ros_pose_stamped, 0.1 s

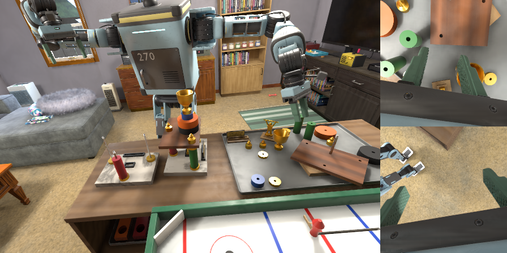R 361 -266 1202, 13 23 -97, 88 -47 1, 110. L 341 660 939, 26 29 -92, 75 -66 0, 44. Base. Camera 1020 423 1301, -82 -25 -52, -23 97 -10
right_pose: {position: {x: 0.3612, y: -0.2661, z: 1.2019}, orientation: {x: -0.849, y: -0.512, z: -0.116, w: 0.063}}
right_gripper: {position: 0.1100}
left_pose: {position: {x: 0.3415, y: 0.6597, z: 0.9386}, orientation: {x: -0.892, y: -0.405, z: -0.182, w: 0.081}}
left_gripper: {position: 0.0442}
base: {forward: 0.0000, left: 0.0000, turn_left: 0.000}

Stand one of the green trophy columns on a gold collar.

right_pose: {position: {x: 0.3613, y: -0.2661, z: 1.1999}, orientation: {x: -0.849, y: -0.512, z: -0.114, w: 0.063}}
left_pose: {position: {x: 0.3178, y: 0.6968, z: 0.9206}, orientation: {x: -0.876, y: -0.435, z: -0.184, w: 0.092}}
